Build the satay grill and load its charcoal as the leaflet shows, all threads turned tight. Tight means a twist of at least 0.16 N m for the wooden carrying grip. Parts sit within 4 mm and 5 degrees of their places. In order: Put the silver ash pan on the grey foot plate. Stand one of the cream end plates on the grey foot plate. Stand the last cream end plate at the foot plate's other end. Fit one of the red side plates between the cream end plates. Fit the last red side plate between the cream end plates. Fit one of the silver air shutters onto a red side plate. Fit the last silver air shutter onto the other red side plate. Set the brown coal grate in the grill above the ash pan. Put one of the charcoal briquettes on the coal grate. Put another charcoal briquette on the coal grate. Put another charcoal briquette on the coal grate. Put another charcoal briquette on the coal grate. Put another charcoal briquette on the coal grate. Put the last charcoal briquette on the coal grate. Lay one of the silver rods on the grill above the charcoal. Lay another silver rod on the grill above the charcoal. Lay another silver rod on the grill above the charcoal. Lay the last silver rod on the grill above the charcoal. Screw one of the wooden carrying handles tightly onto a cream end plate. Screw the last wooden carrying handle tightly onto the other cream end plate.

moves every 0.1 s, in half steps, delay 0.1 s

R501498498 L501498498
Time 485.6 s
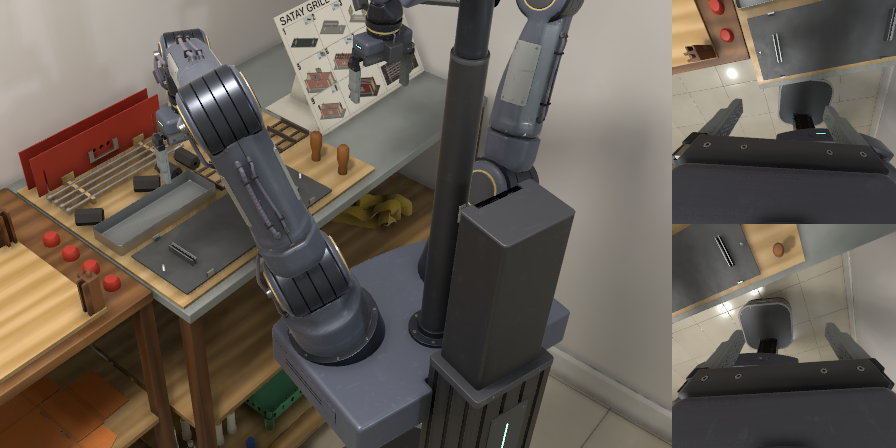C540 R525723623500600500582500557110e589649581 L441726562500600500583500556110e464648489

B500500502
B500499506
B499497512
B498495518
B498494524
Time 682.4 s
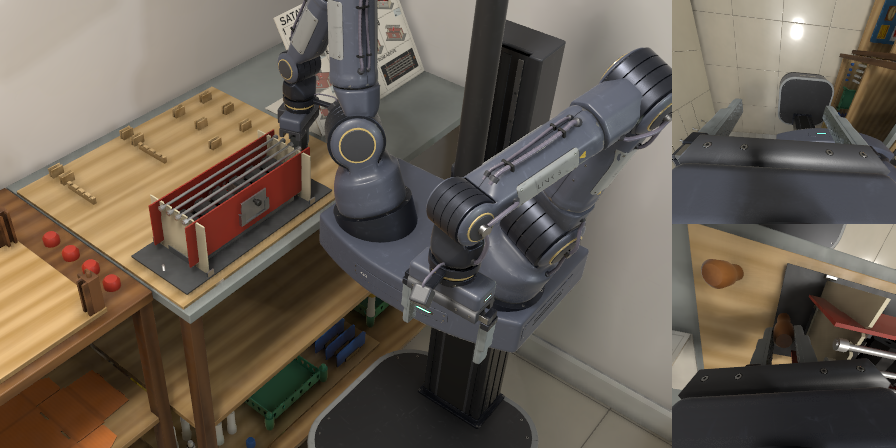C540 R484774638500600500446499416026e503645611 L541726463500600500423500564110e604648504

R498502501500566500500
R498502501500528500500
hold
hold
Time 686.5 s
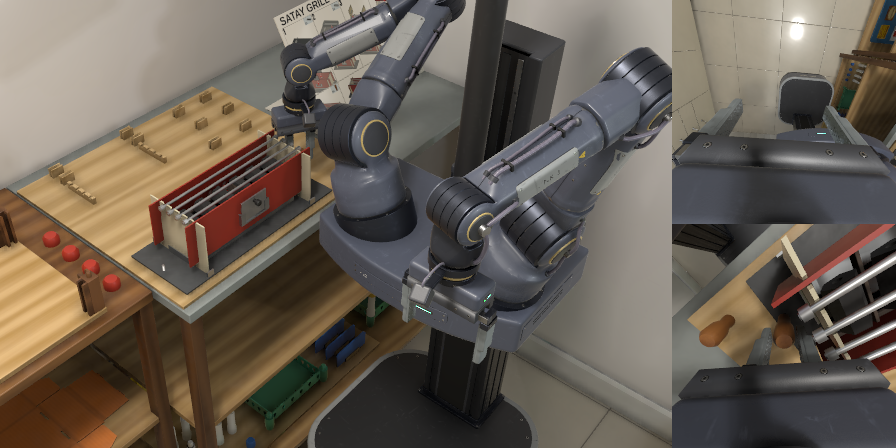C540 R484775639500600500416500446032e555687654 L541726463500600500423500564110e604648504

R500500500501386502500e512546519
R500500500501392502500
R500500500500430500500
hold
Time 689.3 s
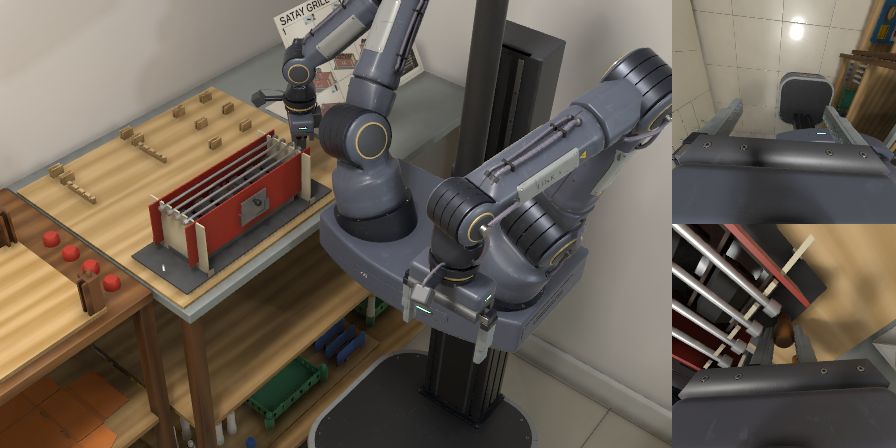C540 R484775638500600500507500600026e537659635 L541726463500600500423500564110e604648504

R498500501499616498500
R498500501500616500500
R498500501500614500500e441468459
R498500501499614498500
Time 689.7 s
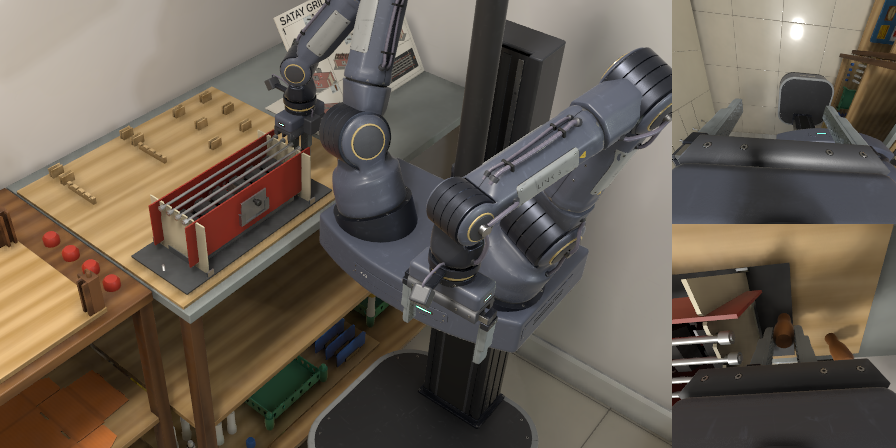C540 R484775638500600500578500562026e525651626 L541726463500600500423500564110e604648504

R499500503499614498500
R499500503500616500500
R499500503500616500500e450486467
R499500503502618499500
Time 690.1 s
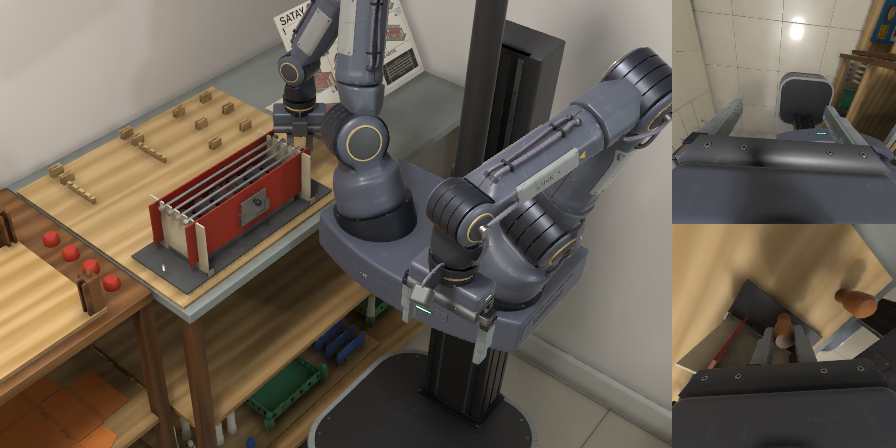C540 R484775638500600500599500484026e514647619 L541726463500600500423500564110e604648504

R499500503501616497500
R499500503500614500500
R499500503500616500500
R501500502499614498500
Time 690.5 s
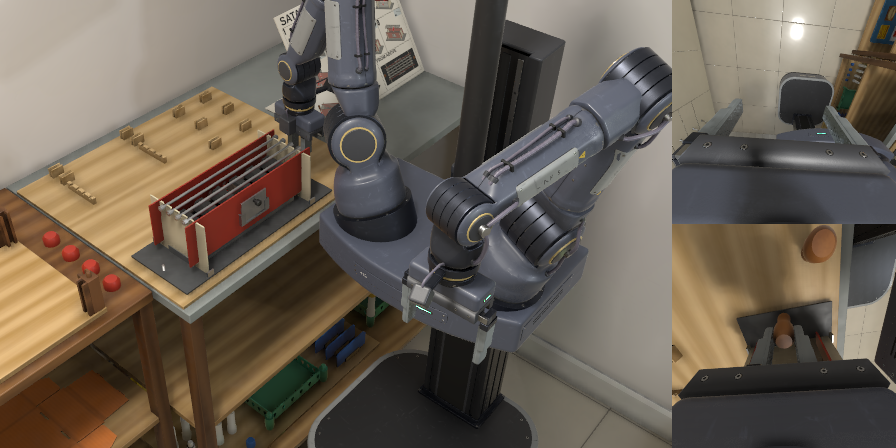C540 R484775638500600500554500416026e505645613 L541726463500600500423500564110e604648504

R501500502500616500500
R501500502499616498500
R501500502499616498500
R501500502499616498500
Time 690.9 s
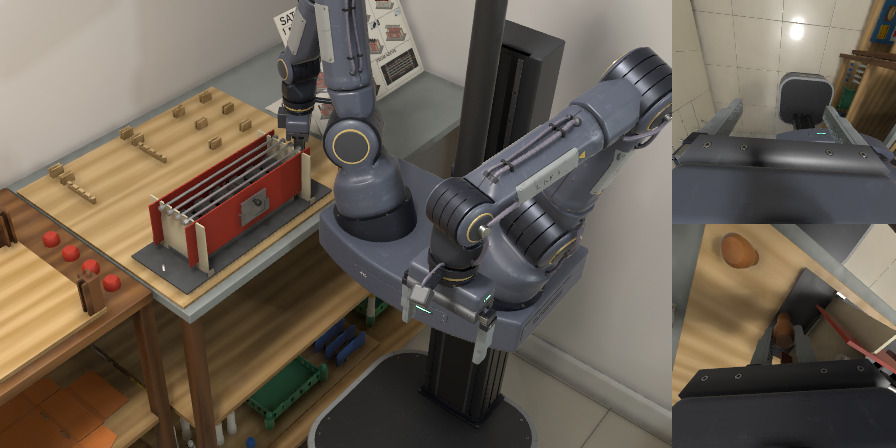C540 R484775638500600500473500404026e500645610 L541726463500600500423500564110e604648504

R500500500499614498500
R500500500500606500500
R500500500500570500500
hold
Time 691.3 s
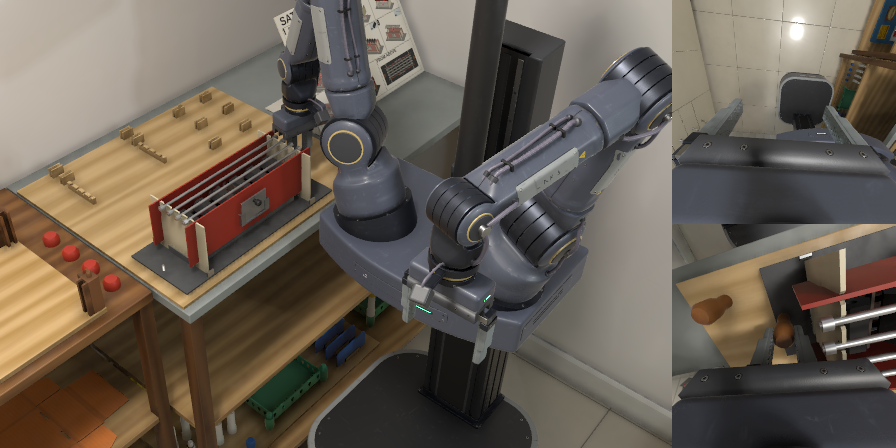C540 R484775638500600500418500443026e498645609 L541726463500600500423500564110e604648504

R500500500500504500500
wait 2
R500500500500500500510
R500500500500500500507
hold
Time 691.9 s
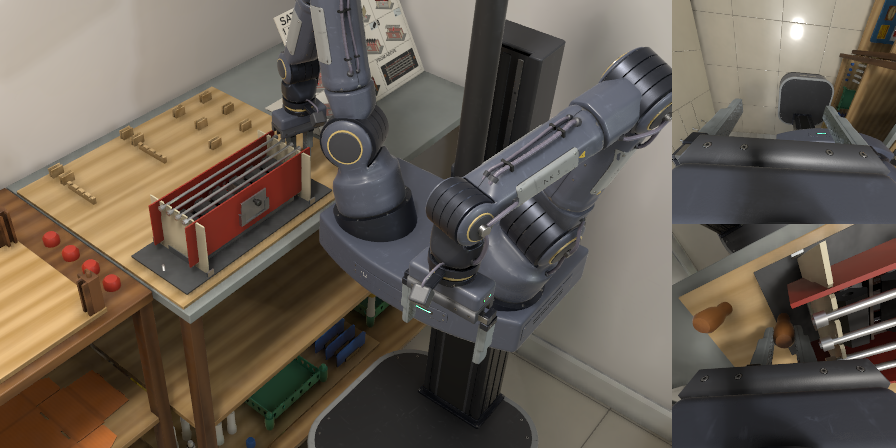C540 R484775638500600500416500445026e498645609 L541726463500600500423500564110e604648504

hold
R500500500500492500500
R501500502500454500500
R503498501500412500500
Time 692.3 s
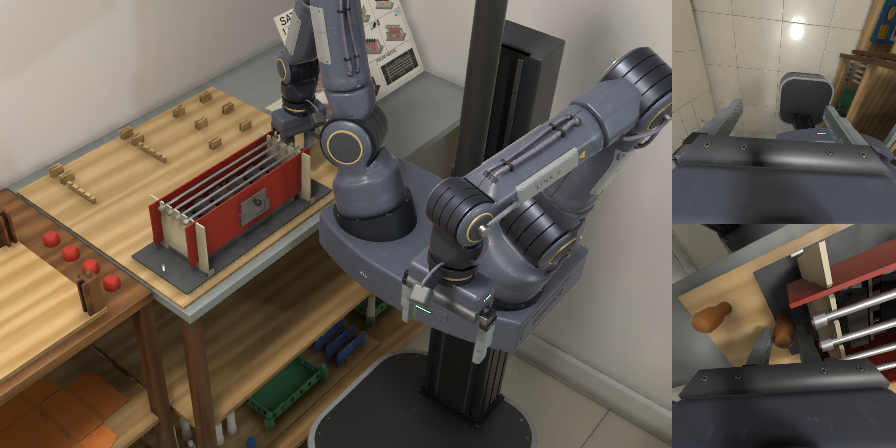C540 R484775638500600500420500441033e498645609 L541726463500600500423500564110e604648504

R502498499500390500500
R502500499500386500500
R501500502500386500500
R501498502500384500500
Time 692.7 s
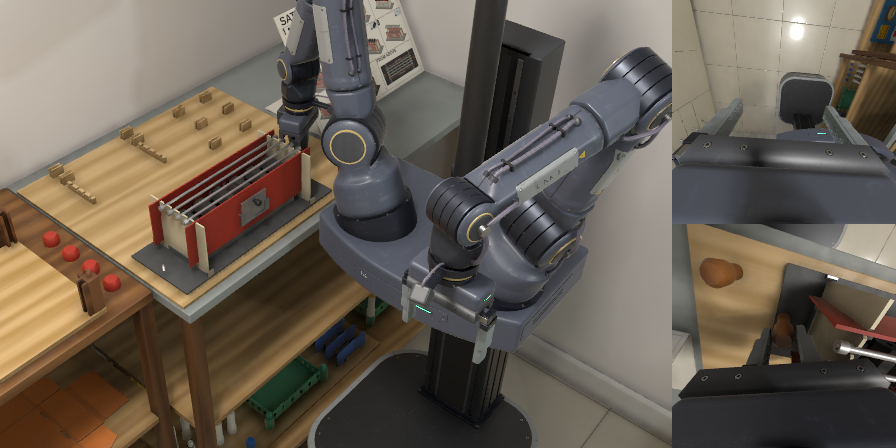C540 R484775638500600500485500401033e500645610 L541726463500600500423500564110e604648504

R500498500500386500500
R500500500500386500500e523502515
R500500500500386500500
R501500502500386500500
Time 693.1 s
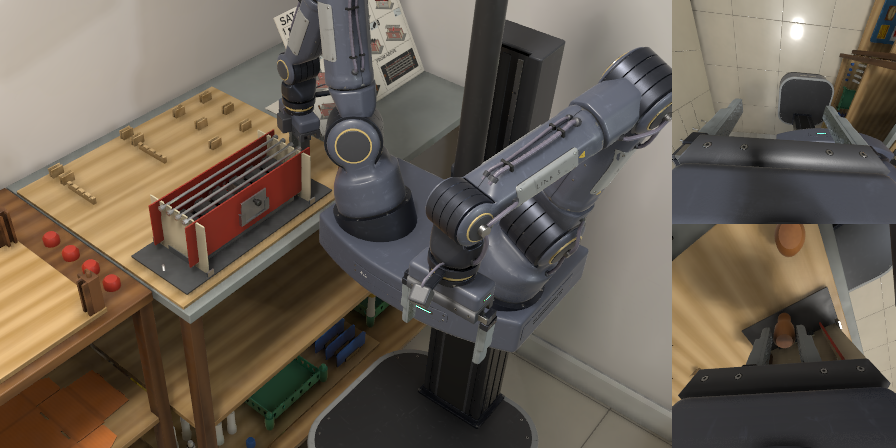C540 R484775638500600500563500423033e505646613 L541726463500600500423500564110e604648504

R503498501500386500500
R502498499499384498500e540506526
R502500499500386500500
R500500500500386500500
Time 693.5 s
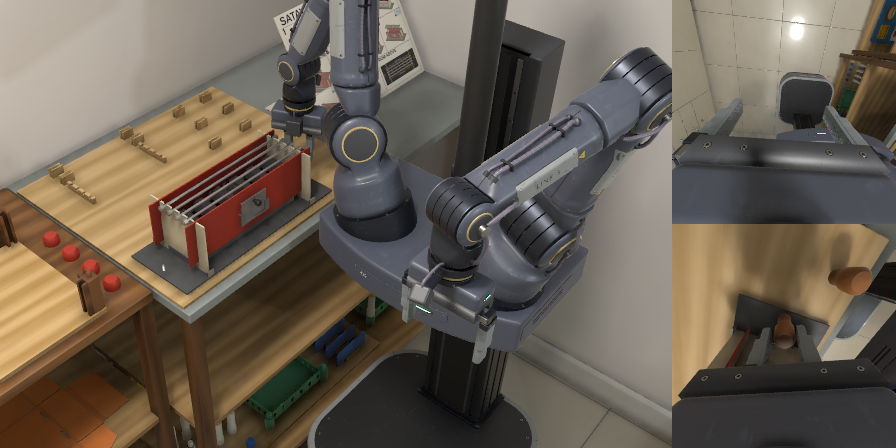C540 R484775638500600500600500494033e513647618 L541726463500600500423500564110e604648504

R500500500500386500500
R501498502500384500500e556520539
R501498502500386500500
R500498500500388500500
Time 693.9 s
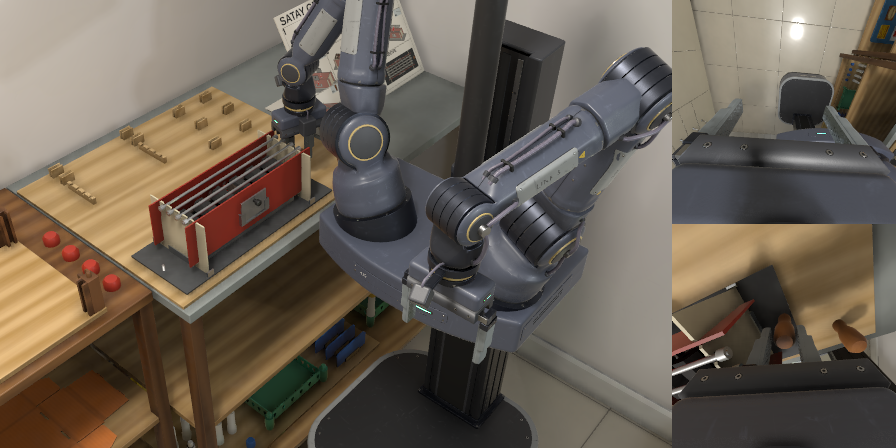C540 R484775638500600500571500571033e525651626 L541726463500600500423500564110e604648504

R500500500500386500500e559536546
R502500499500386500500
R501500502500386500500
R500498500500388500500
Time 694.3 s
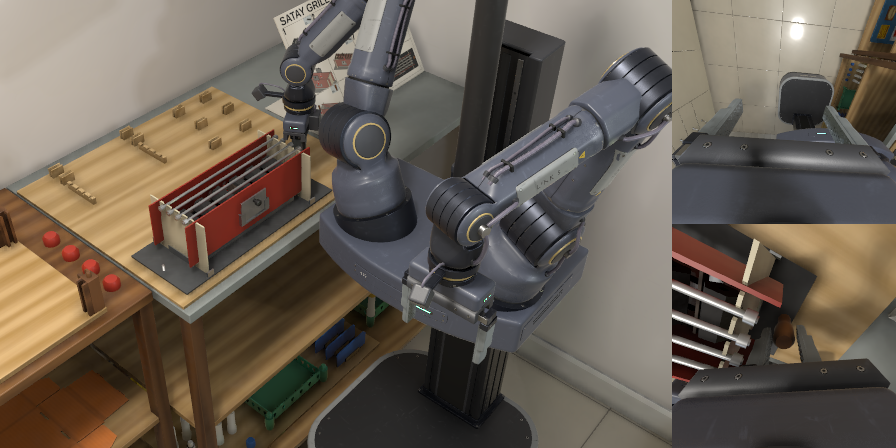C540 R484775638500600500496500600033e537659636 L541726463500600500423500564110e604648504

R500500500500386500500e550550544
R502500499500384500500
R500500500500388500500
R500498500500384500500
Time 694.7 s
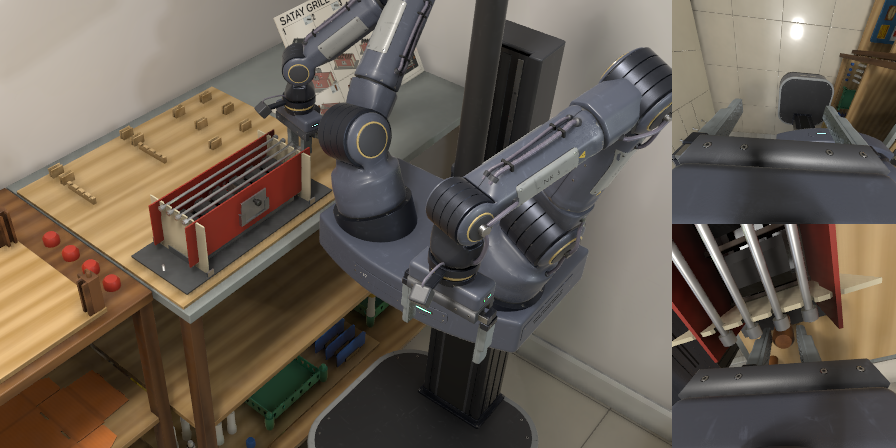C540 R484775638500600499424500565033e546669644 L541726463500600500423500564110e604648504

R500498500500384500500e533552533
R500500500501384502500
R500500500501386502500
R500500500500386500500e520548526
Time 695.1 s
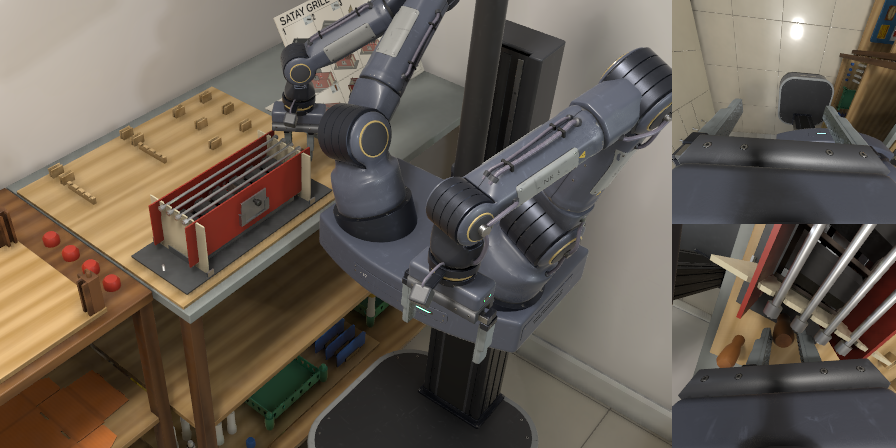C540 R484775639500600500401500488033e552680650 L541726463500600500423500564110e604648504

R499498498500384500500
R500498500500386500500
R502500499500386500500e513546520
R500500500500392500500
